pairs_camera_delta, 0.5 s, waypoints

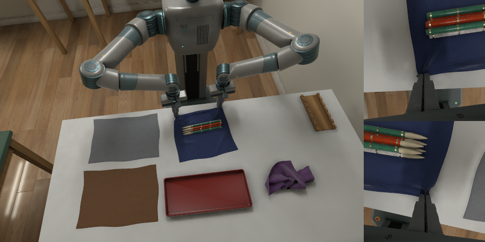R -33 -41 1260, 6 51 86, -98 20 -5, 2. L 209 -89 1272, 6 51 86, -98 20 -6, 1. Base. Camera 1934, -6 -51 -86

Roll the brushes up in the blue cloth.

R: position x=+2 y=+0 z=+2 rotation rx=+0.4 ry=-0.1 rz=+0.1 grip=+5 | L: position x=-2 y=+1 z=+3 rotation rx=+0.2 ry=-0.2 rz=+0.2 grip=+1 | base forward=+0 left=+0 turn_left=+0.0
